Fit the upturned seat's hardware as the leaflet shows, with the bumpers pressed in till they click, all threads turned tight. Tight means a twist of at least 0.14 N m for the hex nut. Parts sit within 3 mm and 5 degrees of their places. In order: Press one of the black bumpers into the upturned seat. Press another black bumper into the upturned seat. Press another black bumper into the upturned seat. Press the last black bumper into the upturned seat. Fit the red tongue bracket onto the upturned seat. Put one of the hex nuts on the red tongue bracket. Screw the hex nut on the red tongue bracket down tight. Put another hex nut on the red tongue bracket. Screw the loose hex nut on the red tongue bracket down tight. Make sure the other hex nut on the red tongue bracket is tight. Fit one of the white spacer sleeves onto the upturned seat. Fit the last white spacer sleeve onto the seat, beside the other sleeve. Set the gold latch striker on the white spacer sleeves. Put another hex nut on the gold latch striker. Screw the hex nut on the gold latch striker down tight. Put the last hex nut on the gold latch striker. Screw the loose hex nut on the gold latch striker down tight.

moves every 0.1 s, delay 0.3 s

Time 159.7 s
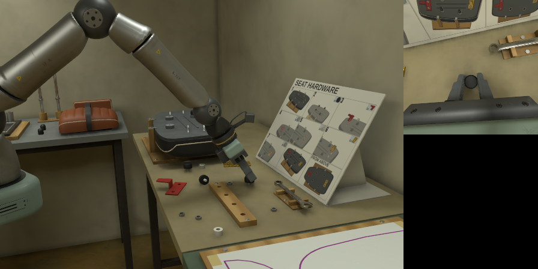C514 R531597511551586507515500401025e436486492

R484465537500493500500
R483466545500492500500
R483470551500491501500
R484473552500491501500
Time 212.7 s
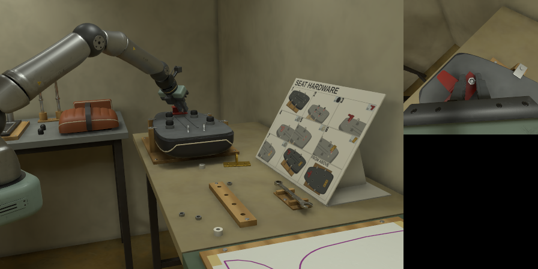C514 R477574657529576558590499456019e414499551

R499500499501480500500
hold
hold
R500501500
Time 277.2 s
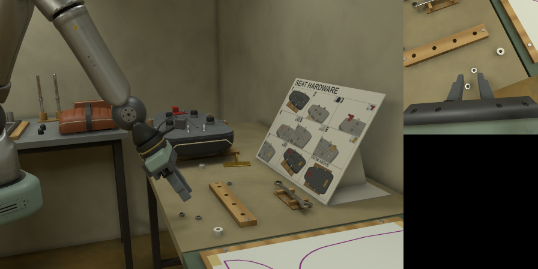C514 R488590461552586499498500400027e409463467

hold
R500500500
R501502500
R505508500500502500500
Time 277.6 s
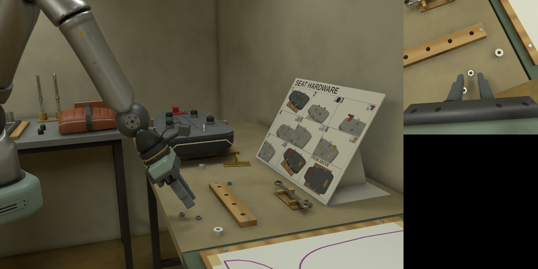C514 R490592460552586498498499400027e412465467

R508514500
R510516501501502501500
R509515500
R507511500500501500500
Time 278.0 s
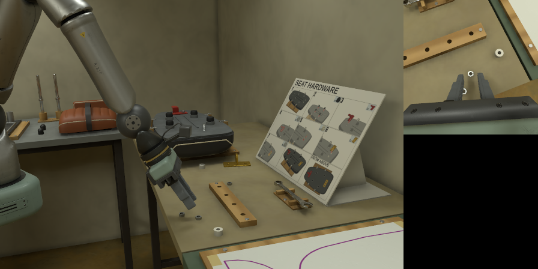C514 R491594460552585498497499400027e414466467

R504507500
hold
hold
R500500500500500500473
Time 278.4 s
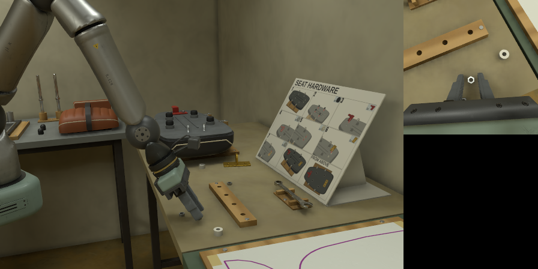C514 R494600460551586497494500400027e420471468

hold
hold
hold
hold
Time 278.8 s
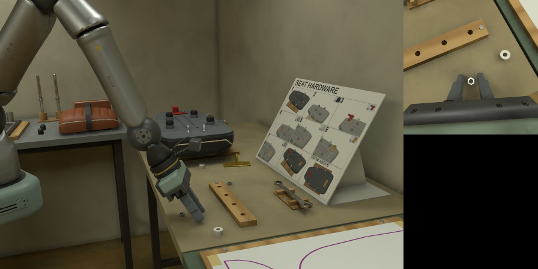C514 R495601460551586497494500400015e421471468

hold
R498492501
R495484504
R491474514499498500500
R489468526499496500500
R486468540499494500500
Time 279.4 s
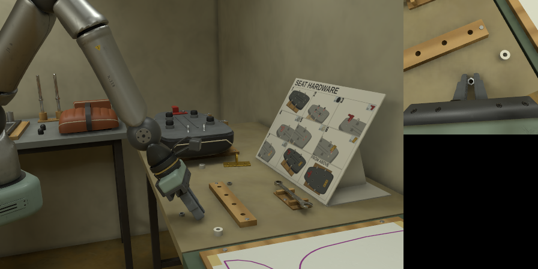C514 R495600460551586497494500400012e420471468

R486471551498493500500
R487474557498492500500
R487478558498491500500
R488481558498490500500
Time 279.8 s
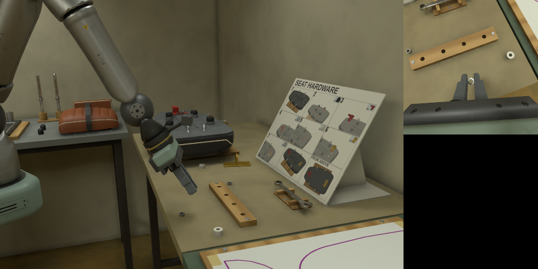C514 R490587471551586499500499400012e409462475

R489483560498490500500
R489484560498489500500
R488486562499488500500
R488487563499488500500e490498512
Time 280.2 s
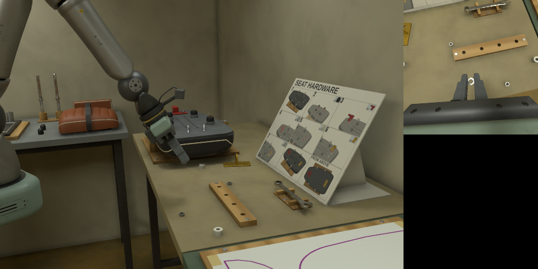C514 R485576497551586503513495401012e398456491

R489488562499488500500e494500510
R490489562500487500500e498501511
R489491563500486501500
R489491563500486501500
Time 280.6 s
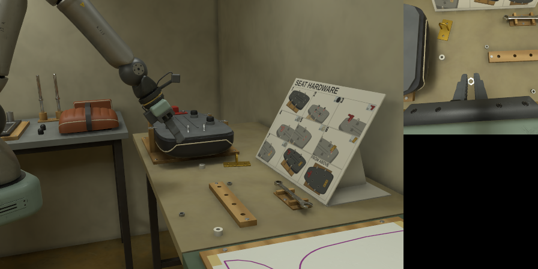C514 R481570525550586510530493405012e392454500

R489492563501486500500
R489493563501486500500
R489493563501485501500
R489494563501485501500
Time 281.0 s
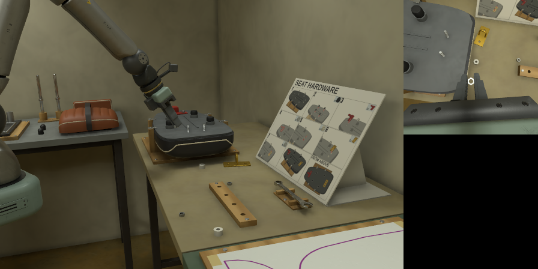C514 R477565553547586519549493413012e392455505

R489495563501486501500
R488496564501486501500
R489496563502486501500
R489498562502487501500
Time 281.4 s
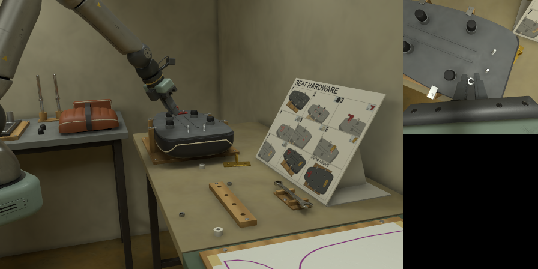C514 R473562581540587530568494426012e398459512

R489499563502487501500
R489501564502487501500
R490502562502488501500
R490505561501489501500
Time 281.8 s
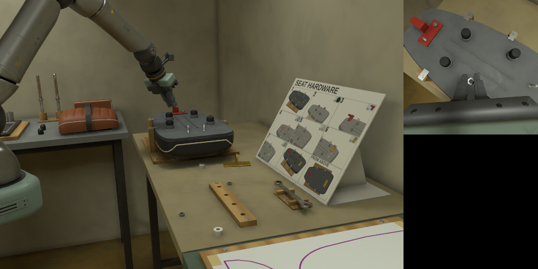C514 R469561610531587539581496442012e406467521

R490509558501491501500
R492514546502493501500
R495517532501495500500
R499513516
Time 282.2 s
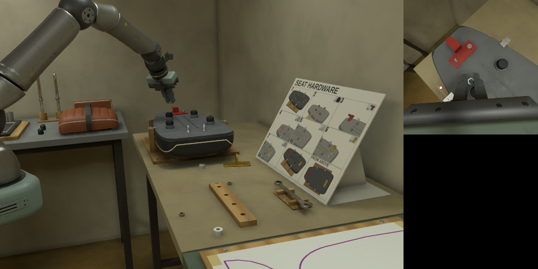C514 R466562638522587545591499458012e414481535

R499509506
R500504500501500500500
hold
hold
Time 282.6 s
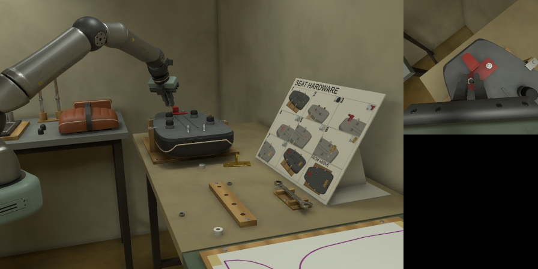C514 R464568654517586547594500466012e416495546

hold
hold
hold
R500501500
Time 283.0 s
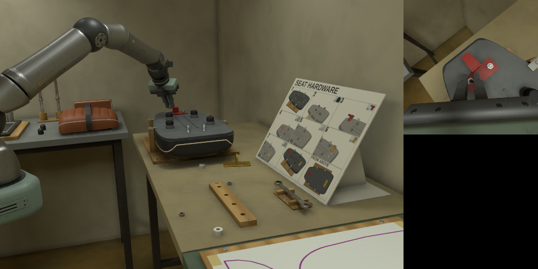C514 R464569654517586548594500466012e417495546

R500503500
R501505500
R501505500
R500504500
R500504500
R500504500
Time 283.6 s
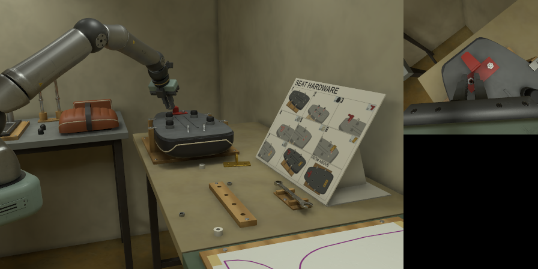C514 R464571654517586548594500466012e417495546

R500504500
R500504500
R500504500
hold
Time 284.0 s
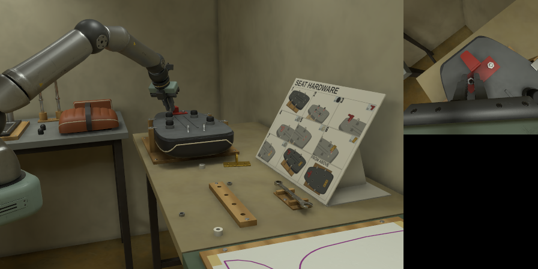C514 R464573654517586548594500466012e417496547

hold
R500500500
hold
hold
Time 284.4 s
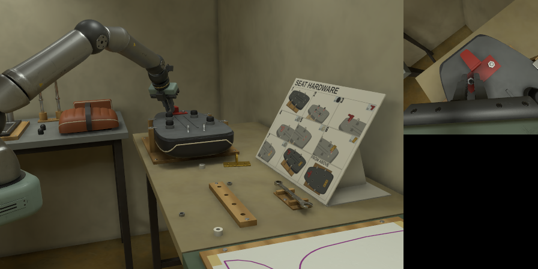C514 R464574653517586548594500466012e417496547

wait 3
R501500500500508499500
R502501500500517499500
R502501500500524500500
R502501500500529500500
R502501500500532500500
R502501499500531500500
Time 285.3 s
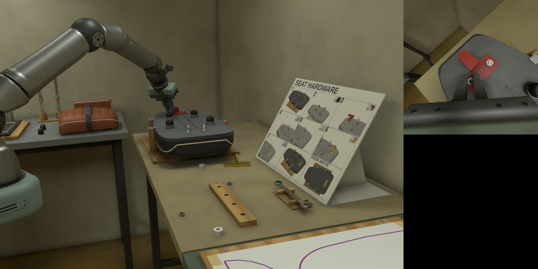C514 R464574653524586545589500454012e413495549

R502501499500527500500
R501501500500520500500
R501501500500511500500
hold
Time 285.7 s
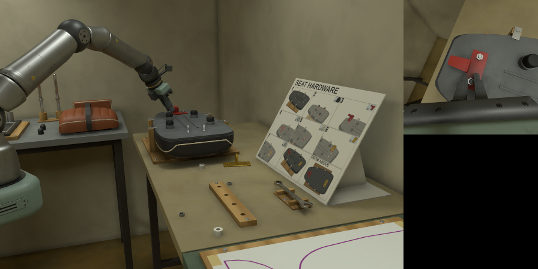C514 R464574653542586530559500419012e400496559

hold
R500501501500499500510
R500501501500499500509
R500501500500498500500
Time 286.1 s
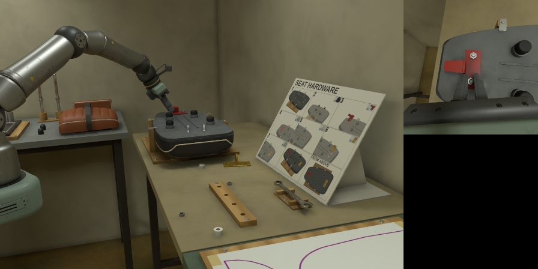C514 R465574653547586521542500409012e396500563

R500500501500490500500
R500500501500479500500
R500500501500468500500
R498500502500460500500
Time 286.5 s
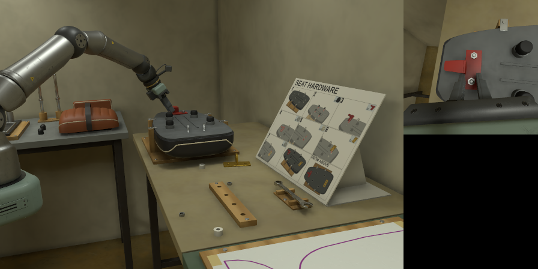C514 R465574653546586522543500410021e396500563

R497500502500457500500
R497500501501458501500
R498499501501464501500
R499499500500473500479
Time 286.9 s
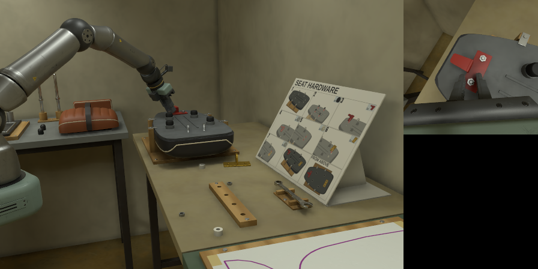C514 R464574653532586539578499438021e406494554

R499500501500485500500
hold
hold
R501500500500502500500
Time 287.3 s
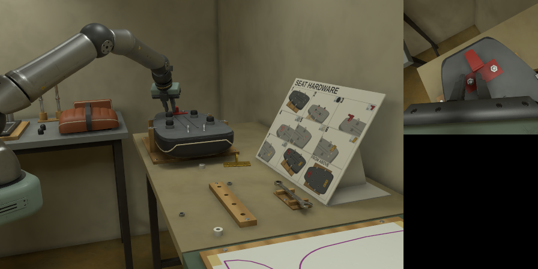C514 R463574654508586551599499487012e422500545

R501500500500510500500
R502501500500520500500
R502501500500529500500
R502501499500536500500
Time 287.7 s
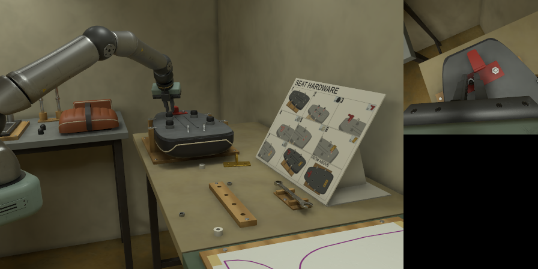C514 R463574654506586551599499490012e423501544

R502501499500539501500e461494523
R502501499500538500500
R502500499501532500500
R501500499501524500510
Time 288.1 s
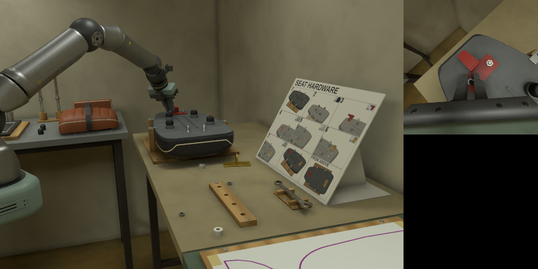C514 R464574654526586544587499450012e411494551

R500500499500514500509
R500500500
hold
R500501500500498500500
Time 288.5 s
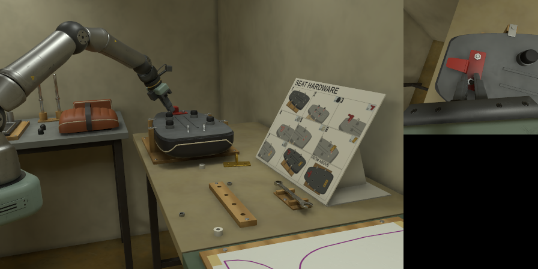C514 R465574653544586527553499415012e398497561

R499501501500489500500
R499501501500478500500
R500500501500468501500
R498501501500461501500
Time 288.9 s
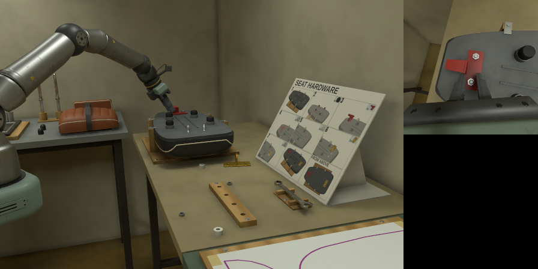C514 R465574653545586525550499414021e397498561

R498500501500457500500
R497499502500458500500
R498499501501465501500
R499499500501473501479
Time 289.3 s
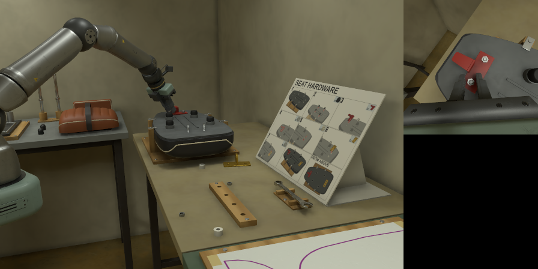C514 R464574653529586542583499444021e409494552

R500499500501484500500
hold
hold
R501500500500502500500
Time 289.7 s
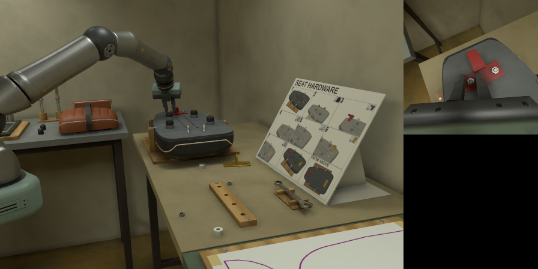C514 R463574654503586551600499495019e425502544

R501501500500511500500
R502501500500522500500
R502502500499532500500
R503502499499539500500
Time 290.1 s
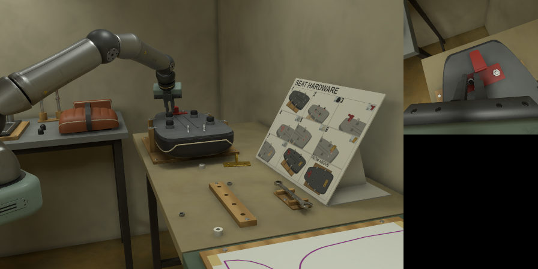C514 R463574654501586552600500499012e425503543

R503502499500543500500
R502501498500542500500
R502501499500535500500
R501501499500527500510
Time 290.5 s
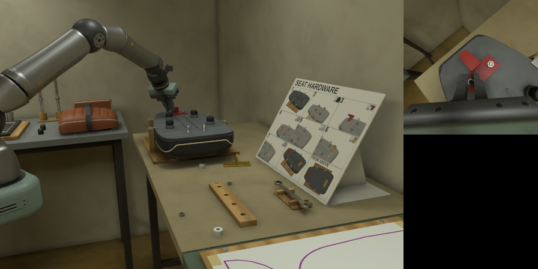C514 R464574654524586546589499455012e413495550

R500500499500515500509
hold
R500500500
R500501501500498500500e505499497
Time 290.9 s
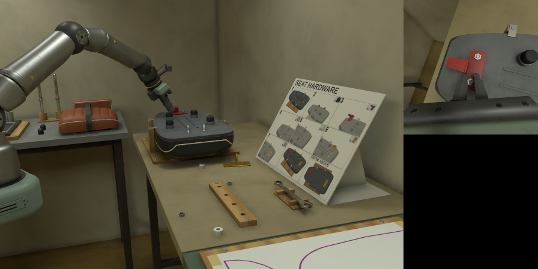C514 R465574653544586527553499415022e397497561

R499501501500489500500
R500500500500478500500
R499500501500468501500
R498501502500461501500
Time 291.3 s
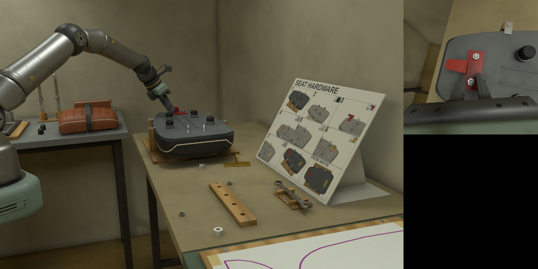C514 R465574653545586526551499414021e397498562

R498500502500458500500
R497499501500458500500
R498499501501464501500
R500499500501473501479
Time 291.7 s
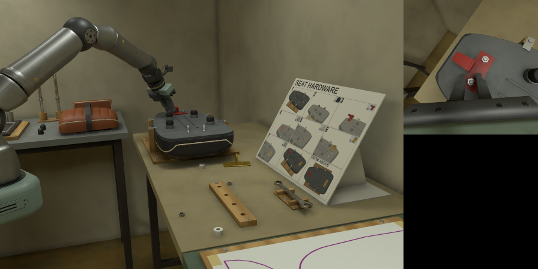C514 R464574653529586542583499445021e409494552

R500500500500485500500
R500500500500495500500
hold
R501500500500502500500
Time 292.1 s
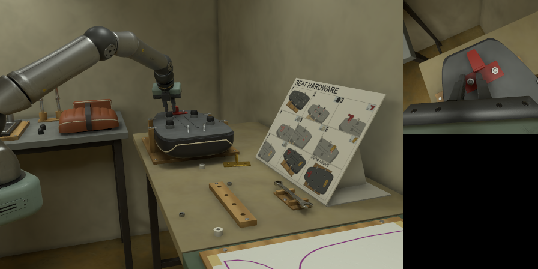C514 R463574654503586551600500495016e425502544

R501500500500511500500
R502501500500522500500
R502501500500532500500
R503502499499539500500
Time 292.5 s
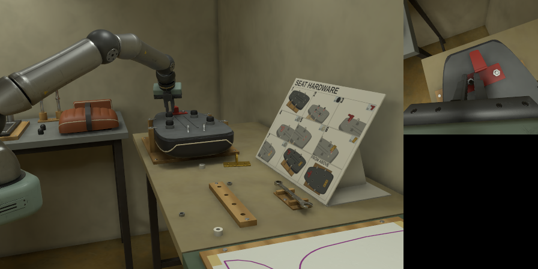C514 R463574654501586551600500499012e426504544

R503502499499542500500
R502501498500542500500
R502501498500536500500
R501500499500527500510
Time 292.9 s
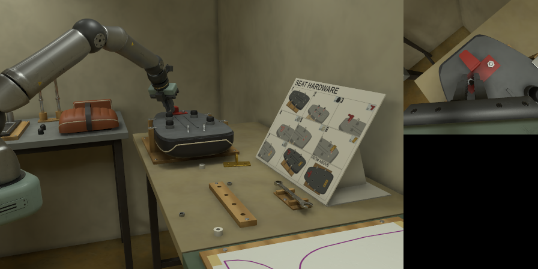C514 R464574654523586546589500455012e413495550

R500500499500514500509
R499500500500504500500
hold
R500501501500498500500
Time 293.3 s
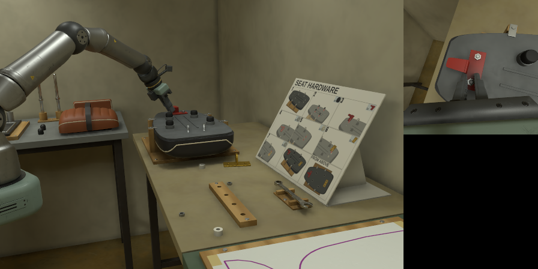C514 R465574653544586527553499415022e398497561

R499501501500489500500
R499501500500479500500
R499500501500468500500
R498501502500460501500
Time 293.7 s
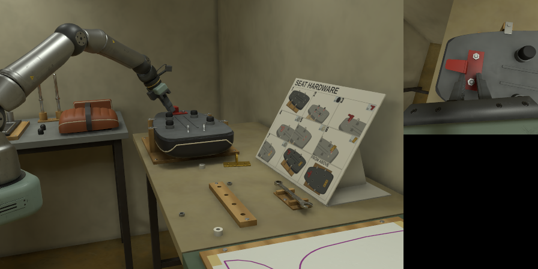C514 R465574653545586526551500414021e397498562

R498500501500457501500e551508469
R498499501501458500500
R499498501501465500500
R499499500501473501479
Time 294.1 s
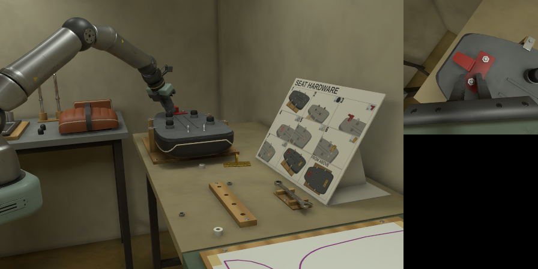C514 R464574654529586542583499445021e409494552

R499500500500485501500
R501500500500495500500
hold
R501500500500502500500
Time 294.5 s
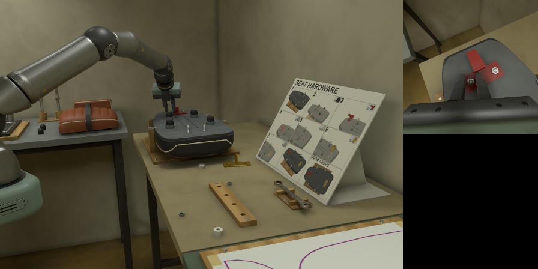C514 R463574654503586552600500495013e425503544

R501501500500511500500
R502501500500522500500
R502502500499532500500
R503502499499539500500
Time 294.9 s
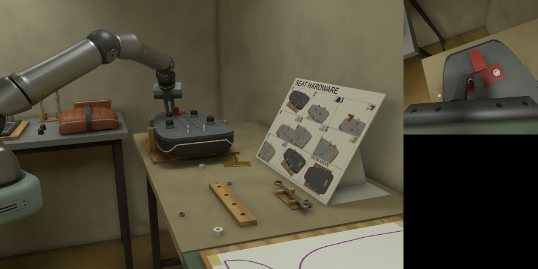C514 R463574654501586552600500499012e426504543

R503502499500542500500
R503501499500542500500
R502501499500536500500
R501500499500527500500
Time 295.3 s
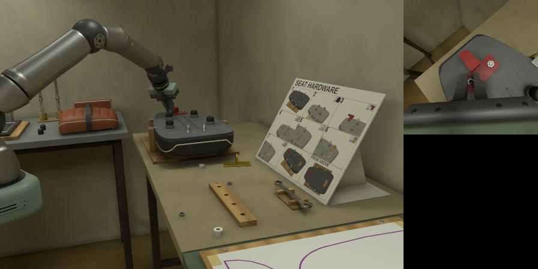C514 R464574654524586546589500455012e413495550

R501500500500514500500
R500500500
R500500500500501500500
hold
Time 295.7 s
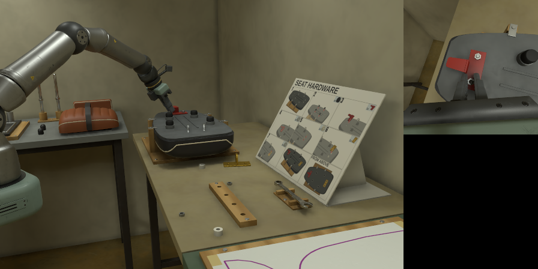C514 R465574653544586527553500415012e398497561

hold
R500500501500499500510
R500500501500499500509
hold
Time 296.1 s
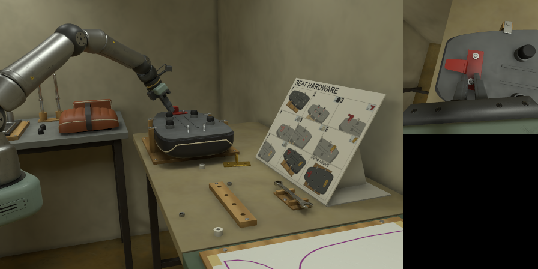C514 R465574653545586525549500413012e397498562

hold
R500501499500499500500
R500501500500490500500
R499500501500479500500
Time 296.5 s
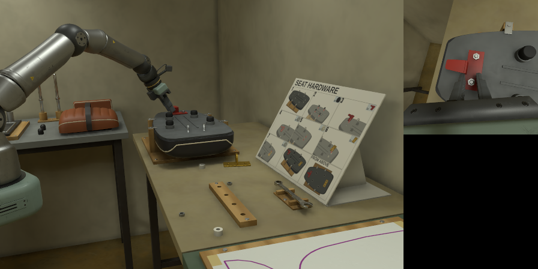C514 R465574653545586525550500413021e397498562

R499500501500468500500
R498501501500460500500
R498500502500457501500
R498499502501458501500
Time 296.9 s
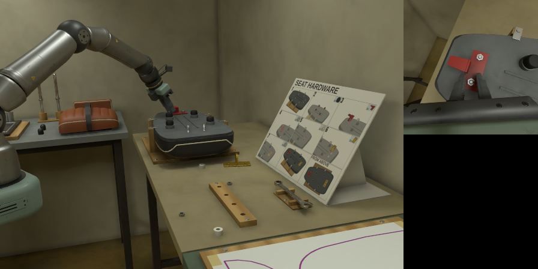C514 R464574653538586534568499427021e400496559

R499499501501464500500
R499499499501473500479
R499499500500485501500
hold
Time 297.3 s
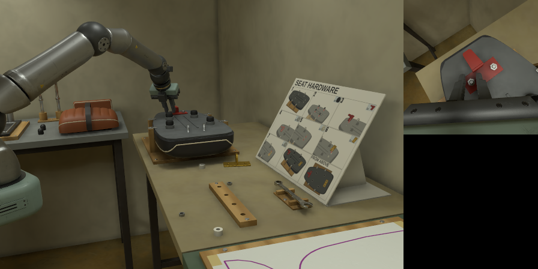C514 R464574654511586550598499481021e419498547

hold
R501500500501502500500
R501500500500511500500e495491499
R502500500500522499500
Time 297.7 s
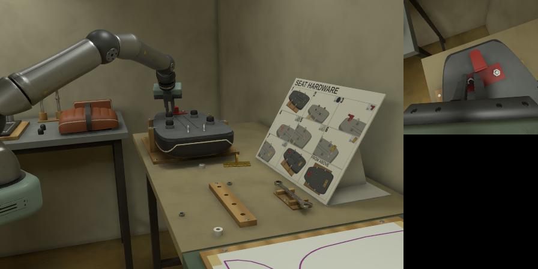C514 R463574654500586551600500500012e425504544

R502501500500532499500
R503501499499539500500
R503501499500542501500
R502501499500542500500
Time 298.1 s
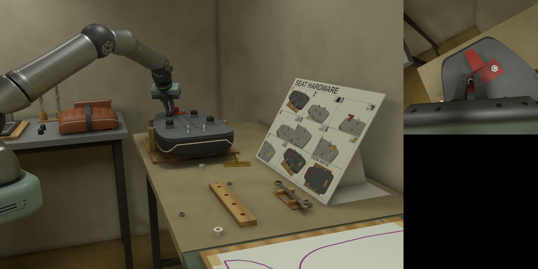C514 R464574654513586550597499476012e422500545

R502500499500536500500
R501500499501527500510
R501500499501515500509
R499501500500503500500
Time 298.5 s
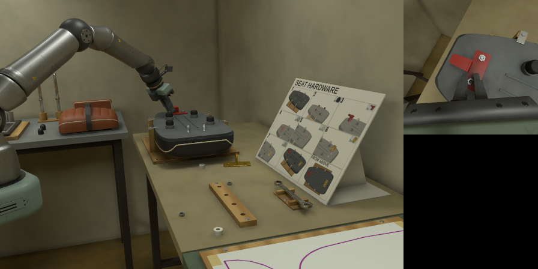C514 R465574653539586533565499424012e403495556

R500500501500490500500
R499500501500478500500
R499501500499468500500
R498501502499460500500
